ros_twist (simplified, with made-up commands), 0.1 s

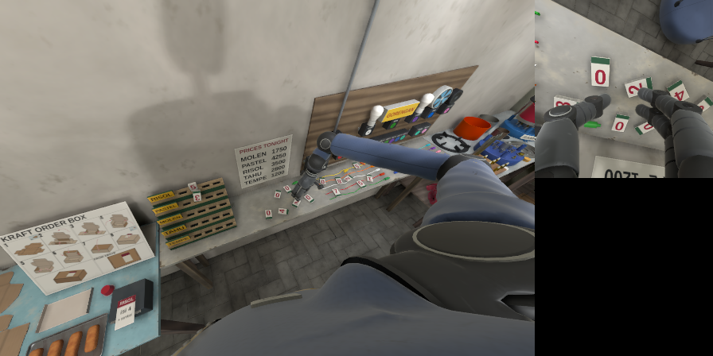R 617 -423 65, 8 11 -99, -35 93 8, 42, tips 0 -33 177, 15 32 178, -15 31 178. Base. Head -21 49. Camera 128 -37 884, 61 -23 -75, -36 -93 0

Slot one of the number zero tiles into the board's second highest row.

twist: {linear: {x: -0.023, y: -0.137, z: -0.054}, angular: {x: -0.29, y: 0.16, z: -0.13}}
gripper: {position: 0.042}
thumb: {thumb_x: 0.000, thumb_y: 0.000, thumb_z: 0.000}
index: {index_x: 0.000, index_y: 0.000, index_z: 0.000}
middle: {middle_x: 0.000, middle_y: 0.000, middle_z: 0.000}
cmd_vel: {linear: {x: 0.000, y: 0.000}, angular: {z: 0.00}}
head: {pan: 0.00, tilt: 0.00}
